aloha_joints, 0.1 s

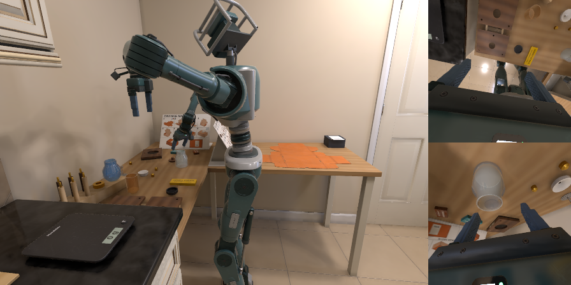R joints 88 52 -128 130 -145 77 -53, 373 -254 142, 41 -24 -88, 52 86 0, 82. L joints 124 57 -100 121 115 -97 64, 353 220 431, 0 0 -100, 0 -100 0, 110. Torso joints 498. Base. Camera -28 1017 536, 13 -95 -28, -99 -13 -3
[2.166, 0.995, -1.743, 2.106, 2.015, -1.692, 1.112, 1.00, 1.535, 0.904, -2.227, 2.276, -2.526, 1.351, -0.931, 0.75, 0.498, 0.000, 0.000, 0.000]

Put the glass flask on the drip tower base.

[2.166, 0.995, -1.744, 2.108, 2.015, -1.691, 1.113, 1.00, 1.527, 0.953, -2.226, 2.286, -2.549, 1.340, -0.960, 0.75, 0.499, 0.000, 0.000, 0.000]
